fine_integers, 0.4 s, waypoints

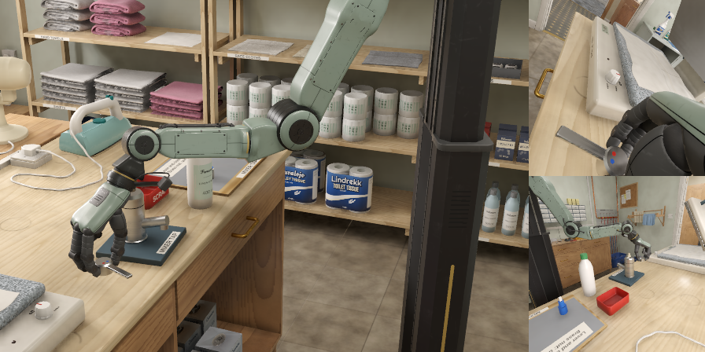R 651 290 65, 0 1 -100, 72 69 0, 31, tips 19 31 148, 31 81 149, 8 81 150, -14 52 67. Camera 305 1645 850, 1 -92 -40, -100 -1 1
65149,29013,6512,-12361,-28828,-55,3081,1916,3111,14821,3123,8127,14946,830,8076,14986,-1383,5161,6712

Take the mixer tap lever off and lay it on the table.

65239,29320,1981,-12654,-28766,-99,1534,2218,5737,14015,2924,6858,14571,729,6777,14486,-1380,5097,6708
